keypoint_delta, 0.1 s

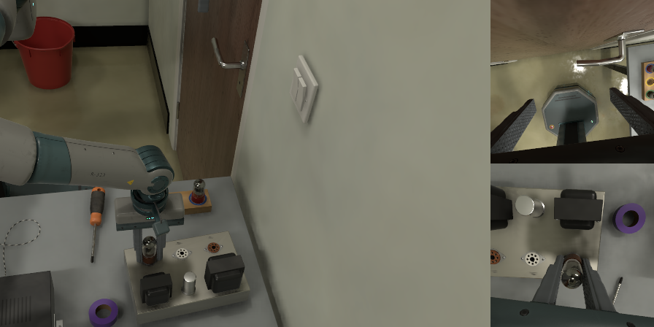R -66 987 676, 1 100 0, -98 1 -21, 31. L -21 679 1234, 0 100 0, 25 0 -97, 128. Camera 1063, 10 71 70, 99 -14 0

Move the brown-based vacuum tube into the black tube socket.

R500515501486501497506499501 L500500500
